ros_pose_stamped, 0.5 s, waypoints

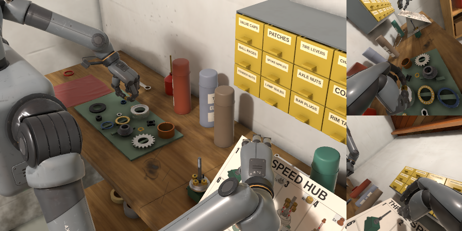R 472 -358 1131, 62 55 -56, 40 39 83, 12, tips 17 32 124, 25 61 124, 6 61 124, -14 61 121. L 508 264 991, 1 0 -100, -42 91 -1, 3, tips 17 -31 108, 25 -57 109, 6 -44 69, -13 -41 61. Base. Camera -139 -918 1780, 48 68 -54, 80 -60 -5
right_pose: {position: {x: 0.4723, y: -0.3584, z: 1.1306}, orientation: {x: 0.351, y: 0.810, z: 0.427, w: 0.196}}
right_gripper: {position: 0.0125}
right_thumb: {thumb_x: 0.0167, thumb_y: 0.0323, thumb_z: 0.1236}
right_index: {index_x: 0.0248, index_y: 0.0612, index_z: 0.1245}
right_middle: {middle_x: 0.0056, middle_y: 0.0614, middle_z: 0.1243}
right_ring: {ring_x: -0.0139, ring_y: 0.0614, ring_z: 0.1213}
left_pose: {position: {x: 0.5078, y: 0.2642, z: 0.9909}, orientation: {x: -0.216, y: 0.976, z: -0.003, w: 0.004}}
left_gripper: {position: 0.0033}
left_thumb: {thumb_x: 0.0172, thumb_y: -0.0308, thumb_z: 0.1075}
left_index: {index_x: 0.0249, index_y: -0.0575, index_z: 0.1085}
left_middle: {middle_x: 0.0056, middle_y: -0.0438, middle_z: 0.0685}
left_ring: {ring_x: -0.0133, ring_y: -0.0414, ring_z: 0.0606}
base: {forward: 0.0000, left: 0.0000, turn_left: 0.000}

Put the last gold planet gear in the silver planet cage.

right_pose: {position: {x: 0.4723, y: -0.3587, z: 1.1309}, orientation: {x: 0.351, y: 0.810, z: 0.427, w: 0.196}}
right_thumb: {thumb_x: 0.0171, thumb_y: 0.0319, thumb_z: 0.1233}
right_index: {index_x: 0.0247, index_y: 0.0614, index_z: 0.1245}
right_middle: {middle_x: 0.0056, middle_y: 0.0607, middle_z: 0.1246}
right_ring: {ring_x: -0.0139, ring_y: 0.0613, ring_z: 0.1213}
left_pose: {position: {x: 0.4917, y: 0.0689, z: 1.0297}, orientation: {x: -0.188, y: 0.982, z: -0.004, w: 0.004}}
left_gripper: {position: 0.0004}
left_thumb: {thumb_x: 0.0181, thumb_y: -0.0328, thumb_z: 0.1065}
left_index: {index_x: 0.0250, index_y: -0.0556, index_z: 0.1070}
left_middle: {middle_x: 0.0056, middle_y: -0.0437, middle_z: 0.0686}
left_ring: {ring_x: -0.0132, ring_y: -0.0414, ring_z: 0.0605}
